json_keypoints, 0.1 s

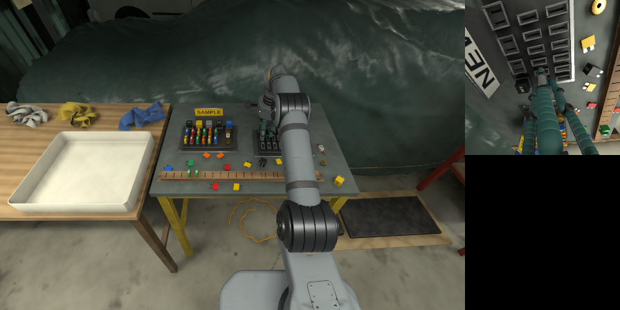R 753 21 60, 10 0 -99, -86 -50 -9, 34. Base. Head 0 49. Camera 18 169 754, 66 0 -75, 0 -100 0
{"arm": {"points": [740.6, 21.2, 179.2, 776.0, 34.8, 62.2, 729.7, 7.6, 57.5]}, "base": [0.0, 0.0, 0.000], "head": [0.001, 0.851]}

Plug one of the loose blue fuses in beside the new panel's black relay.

{"arm": {"points": [741.2, 21.0, 179.0, 773.1, 32.3, 61.7, 734.3, 9.6, 57.7]}, "base": [0.0, -0.3, 0.000]}
